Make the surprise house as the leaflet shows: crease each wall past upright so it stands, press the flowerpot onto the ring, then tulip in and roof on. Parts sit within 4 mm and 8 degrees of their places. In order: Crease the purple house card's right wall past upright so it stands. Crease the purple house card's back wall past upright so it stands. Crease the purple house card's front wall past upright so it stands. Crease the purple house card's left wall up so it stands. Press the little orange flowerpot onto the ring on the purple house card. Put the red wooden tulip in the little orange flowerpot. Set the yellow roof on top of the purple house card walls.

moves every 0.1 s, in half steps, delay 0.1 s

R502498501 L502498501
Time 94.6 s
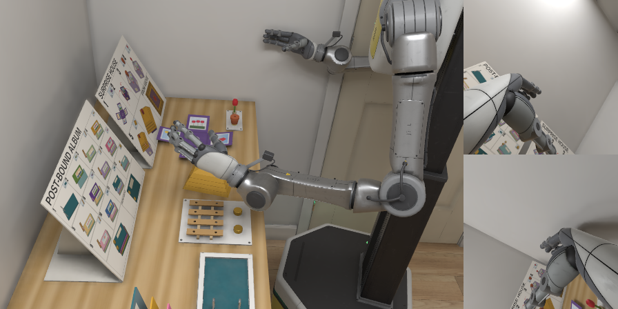C538 R550668632411483458457503590104t509490633i525612635m507613635r489613631e689677639 L487674501453483587576542549104t509510633i525388635m507387635r489387631e613682458

Lt501495501i500497499m500499500
Lt504473505i501484493m500490499r500496499
Lt511435500i503469481m499475495r498487496
Lt517408479i503465474m499463487r495468484
Lt517416465i503475478m498461478r494468482
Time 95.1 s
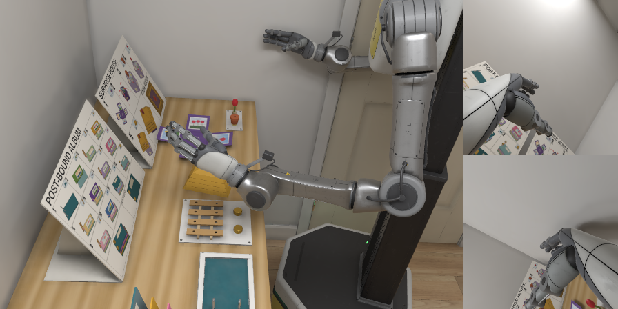C538 R550668632411483458457503590104t509490633i525612635m507613635r489613631e689677638 L487674501453483587576542549083t516466638i527365624m506369633r487377629e613682458

Lt511450469i501487488m499478485r494473479
Lt504481485i501494494m499490491r497490491
Lt502494494i501497496m500499499
Lt500501499i502508507m500531519r501514511
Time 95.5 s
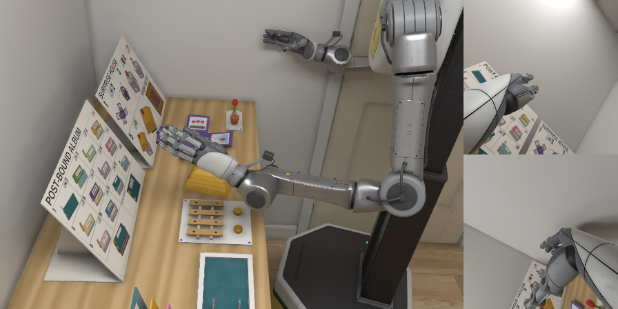C538 R550668632411483458457503590104t509490633i525612635m507613635r489613631e689677638 L487674501453483587576542549041t529400606i529347608m505338614r481346608e613682458

Lt499507499i503515513m500590515r504563523
Lt498513499i503522516m501612470r507605493
Lt498512498i502518511m501579438r507592447
Lt499509499i500511506r504546435
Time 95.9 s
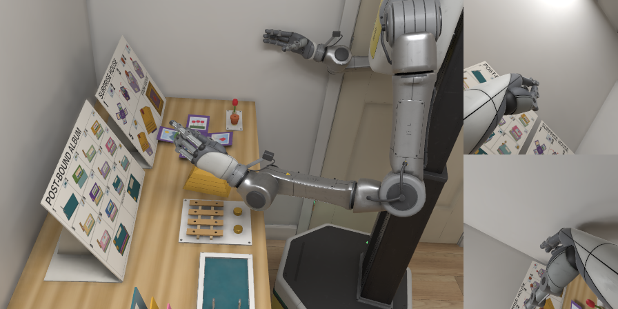C538 R550668632411483458457503590104t509490633i525612635m507613635r489613631e689677638 L487674501453483587576542549000t528407603i531371627m505448610r487437619e613682458

Lt499506501
Lt500502499i500502500
Li500504501r500499497
Rt501505501i500504499m500501500 Lt500501501i500504500m501500497
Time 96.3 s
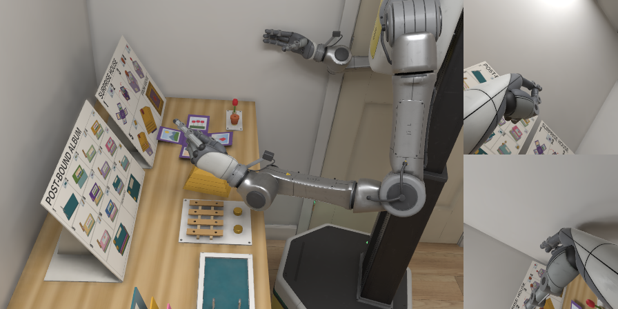C538 R550668632411483458457503590104t509490633i525612635m507613635r489613631e689677638 L487674501453483587576542549000t527414602i531383633m505458575r489460564e613682458

Rt504527505i501516493m500510499r500504499 Lt500501500i500497498
Rt511565500i503531482m499525495r498513496 Li501494497
Rt517592479i504536474m499537487r495532484 Li501494497
Rt517584465i503525479m498539478r494532482 Li501495497
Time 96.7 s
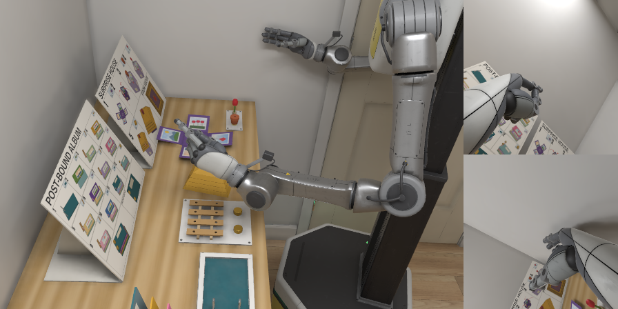C538 R550668632411483458457503590083t516534638i527636623m506632633r487623629e689677638 L487674501453483587576542549000t527415603i531386634m506458574r489459564e613682458

Rt511551469i501511489m499521486r495527479
Rt505519484i500506493m499510490r497510491 Li500496497
Rt502506494i501503496m500504496 Li500496497
Rt500500498i502497503m500475514r500489510 Li500496497
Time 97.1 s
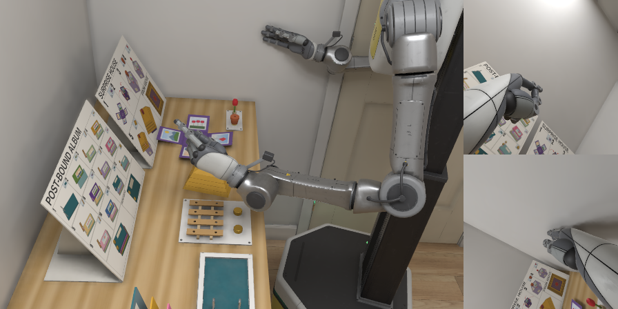C538 R550668631411483457456503590035t530601605i528649612m505656619r482653608e689677639 L487674500453483587576542549000t527415602i530385634m506458574r489459564e613682458

Rt499494499i501484512m500416510r503439523 Li501496497
Rt498486500i502475516m501391468r507396494 Li501496497
Rt498486499i502477513m501421438r507405449 Li501496497
Rt498490501i502486507r505453435 Li500496497
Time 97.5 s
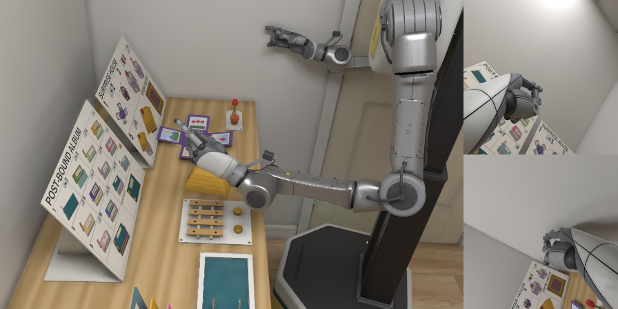C538 R550668632411483458457503590000t529594603i530628626m505552610r486564620e689677639 L487674501453483587576542549000t527415602i531385634m506458574r489459564e613682458

Rt499494501i500494503r501492460 Li500496497
Rt500497500 Li500496497
R502500501t500498500r500501496 Li501496497
Rt500499501m500500497 L499500504i501496497
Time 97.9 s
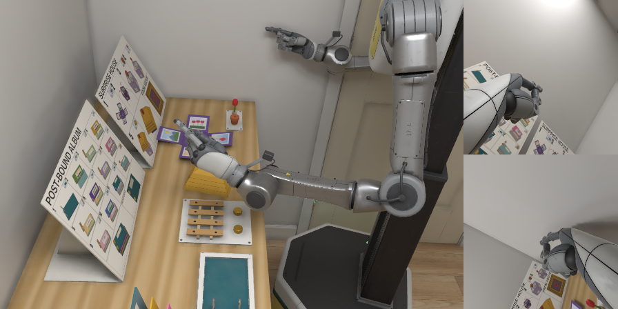C538 R550668632411483458457503590000t527586602i531619631m506542576r489540565e689677638 L487674501453483587576542549000t527415602i530385634m506458574r489459564e613682458

Rt500499500 L489504513496500499500i501496497
Rt500499500 L469512533491498497500i501496497e471504504
L449520558481498493500i500496497e449504507
Rm501500497 L431530586472500490500i500496497m500500497e429506513
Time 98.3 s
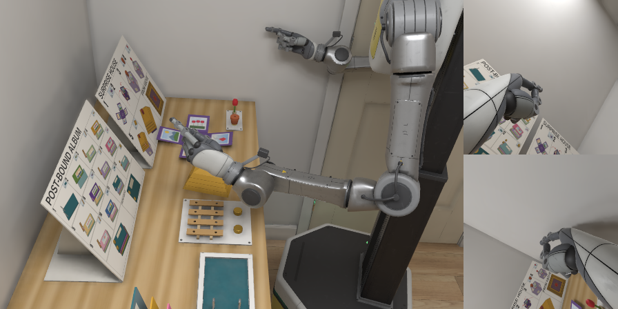C538 R550668632411483458457503590000t527586602i531619631m505542575r489541563e689677638 L483676505452487587576543548000t527415602i531385634m506458574r489459564e610682458

L421538614464506489500i500496497e410504519
L420542641453512489500i501496497e393500525
L427544661441520492500i501496497e383492530
L443544677432528495500i501496497m500500497e375484534
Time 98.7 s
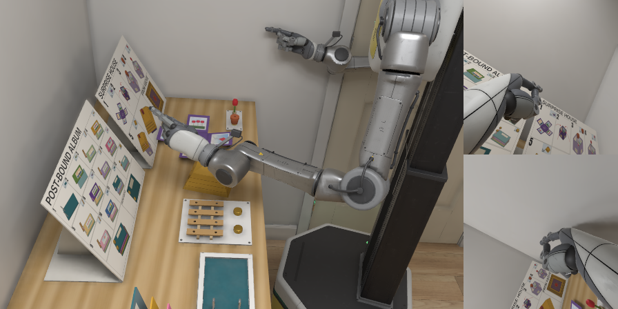C538 R550668632411483458457503590000t527586602i531619631m506542575r489541563e689677638 L467686531458514589582549531000t527415602i530385634m505457573r489459564e592683462

L464544683425540501500i500496497e369474538
L490538681421552508500i500496497e367462539
L511534663418560515500i500496497m501500497e369452544
L527526639420568522500i501496497e374442544
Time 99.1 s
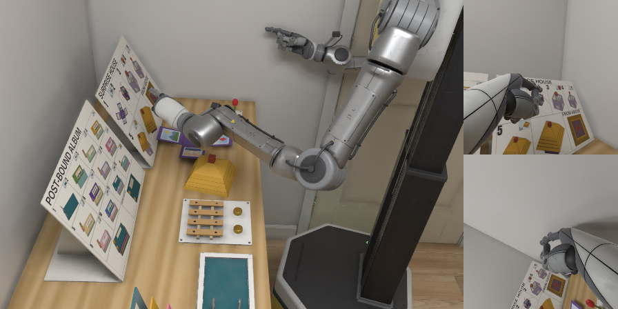C538 R550668632411483458457503590000t527586602i531619631m506542575r489541563e689677638 L461697567482558579581554479000t527415603i530385634m505457572r489459564e565678470

L539518612427574527500i501496497e383436543
L545510582435574528500i501496497m500500498e392430540
L544504556444572527500i501496498e406428536
L538498535453566524500e420432533
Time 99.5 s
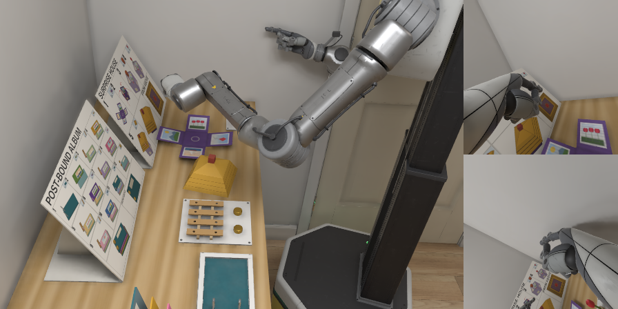C538 R550668632411483458457503590000t527586602i531619631m506542575r489541563e690677638 L469703587499588547545542421000t527415603i531385634m506457571r489459564e542666479

L532492518463558521500e437442528
L523490508474544514500m500500498e453452524
L514492503484530509500
L509494499492516504500
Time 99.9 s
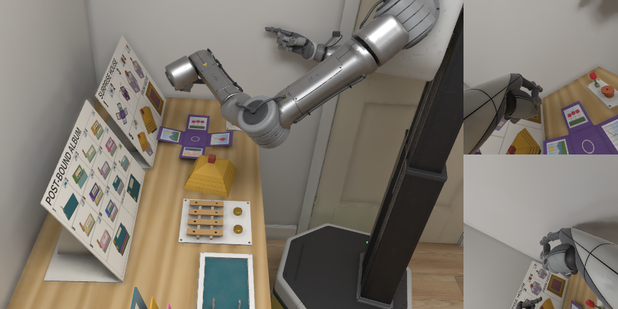C538 R550668632411483458457503590000t527586602i531619631m506542575r489541563e690677638 L475703590499597525508525403000t527415603i531385634m505457571r489459564e530655484

L505496498496506501500
L504498499498502499500
hold
hold
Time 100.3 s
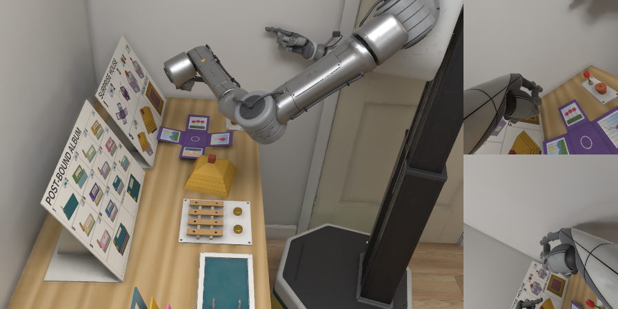C538 R550668632411483458457503590000t527586602i531619631m506542575r489541563e690677639 L475702590499597522503522403000t527415603i531385634m505457570r489459564e527653485

hold
hold
L503496497
hold
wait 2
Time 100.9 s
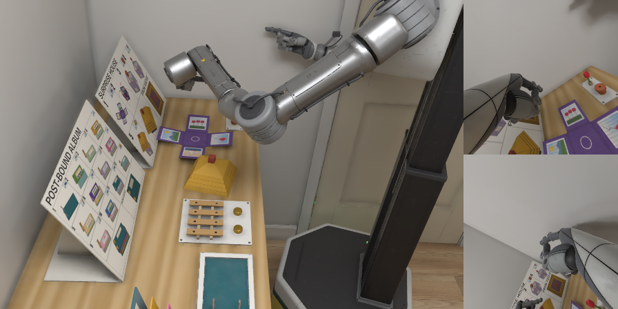C538 R550668632411483458457503590000t527586602i531619631m506542575r489541563e690677639 L476702590499597522503522403000t527415603i531385634m505457570r489459564e527653485

B500502499
B498510495
L503498499 B496522489
B494534482
B492545476
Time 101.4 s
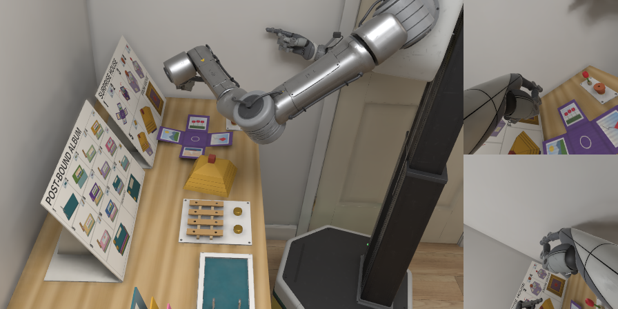C538 R551668631410483459458503591000t527586602i531619631m506542575r489541563e690677634 L476702590500598522502522402000t527415603i531385634m505457570r489459564e526653483

B490554472
B489561468
B489566466
B489568464
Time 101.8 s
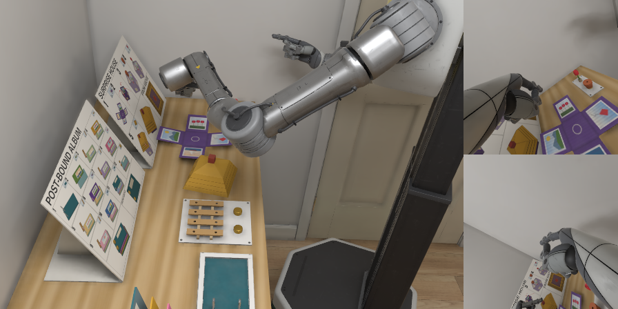C538 R554668615407483466465503594000t527586602i531619631m506542575r489541563e694677608 L476702579502597522494522403000t527415603i531385634m505457570r489459564e518653470

B489567465
B490564466
B490558470
B491550474
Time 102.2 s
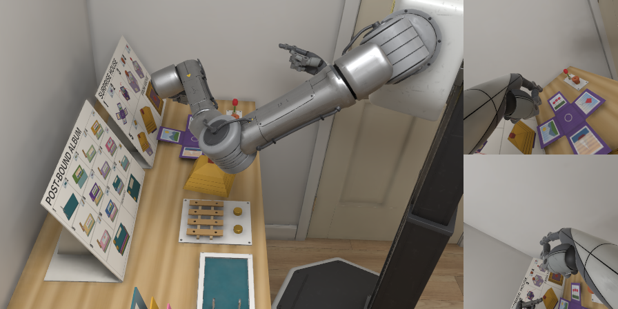C538 R556668595405483476475503597000t527586602i531619631m506542575r489541563e695677575 L475702568504597522485522404000t527415603i531385634m505457570r489459564e506653456

B493540479
B495529484
B497517491
hold
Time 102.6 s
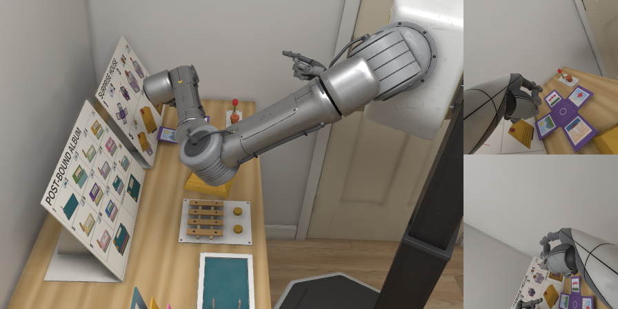C538 R557668583403483482481503598000t527586602i531619631m506542575r489541563e694677554 L474702561505597522479523405000t527415603i531385634m505457570r489459564e498653447

hold
hold
hold
hold
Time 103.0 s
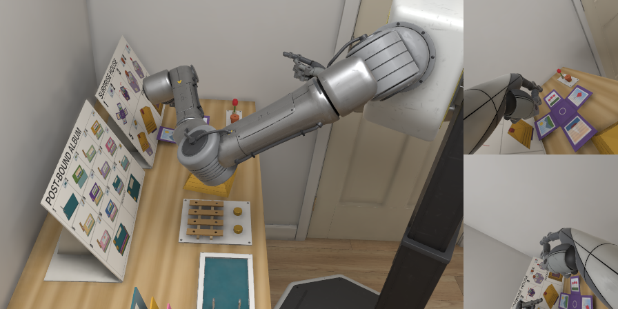C538 R557668583403483483482503598000t527586602i531619631m506542575r489541563e693677552 L474702561505597522478522405000t527415603i531385634m505457570r489459564e497653446

hold
hold
hold
hold
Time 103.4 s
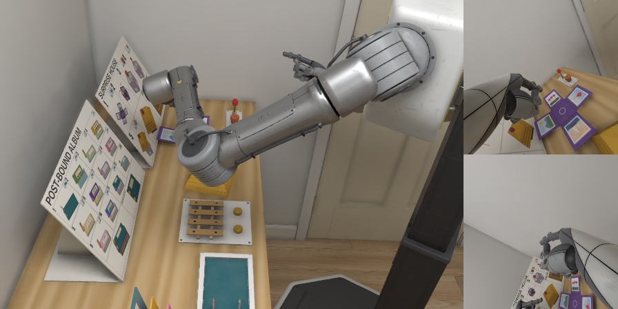C538 R557668582403483482482503598000t527586602i531619631m506542575r489541563e693677552 L474702560505597522478522405000t527415603i531385634m505457570r489459564e497653446

R503502499 L503502499
R501514498e498516499 L501514498e499514502
R501530498e498534499 L501530498e499532502
R501546498e497546501 L503544499e501546503
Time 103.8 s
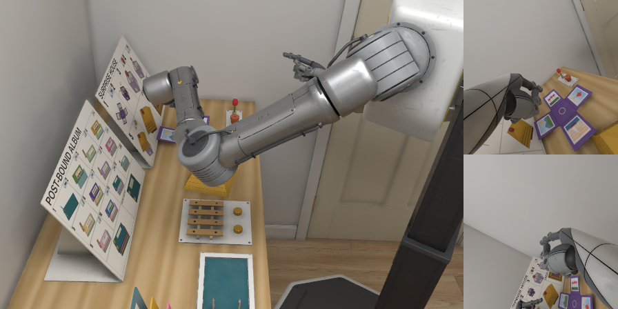C538 R557669582403483482482503598000t527586602i531619631m506542575r489541563e693677553 L474703561505597522478522405000t527415603i531385634m505457570r489459564e497654446

R503552499e499544508 L503552499e503548503
R503548499e498544506 L503548499e501544503
R503542499e497544501 L501542498e499544502
R501536498e497546497 L501536498e499542502
